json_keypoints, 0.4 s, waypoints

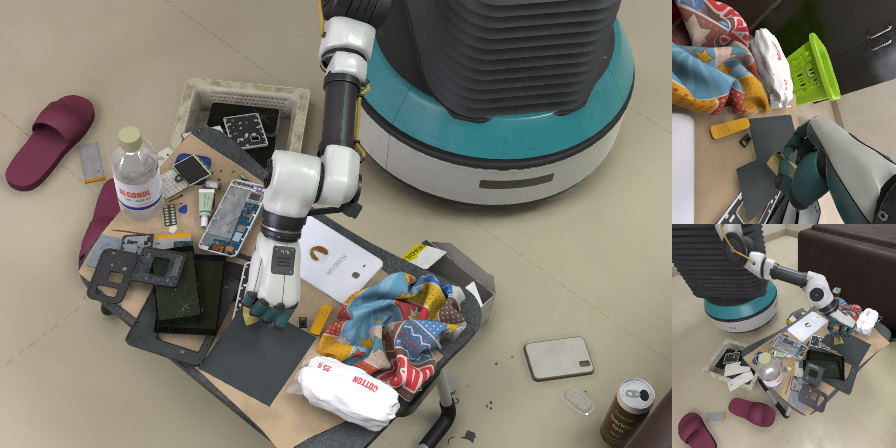R 620 -495 294, 1 -35 -94, 100 2 1, 0, tips 17 39 106, 19 53 107, 7 45 63, -10 43 56, -22 42 51. Camera 1507 -549 1716, -59 10 -80, 14 99 3
{"arm": {"points": [618.1, -453.1, 406.3, 609.8, -495.6, 294.0, 629.8, -495.2, 294.1], "thumb": [16.9, 39.2, 105.6], "index": [19.1, 52.8, 106.9], "middle": [6.8, 44.8, 62.8], "ring": [-10.4, 43.0, 56.4], "little": [-21.9, 41.6, 51.0]}}

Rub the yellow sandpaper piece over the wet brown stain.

{"arm": {"points": [617.2, -452.1, 407.9, 608.8, -494.6, 295.5, 628.8, -494.2, 295.7], "thumb": [17.8, 41.6, 104.5], "index": [19.1, 50.7, 105.8], "middle": [6.8, 44.8, 64.7], "ring": [-10.3, 42.4, 57.9], "little": [-21.6, 40.6, 52.4]}}
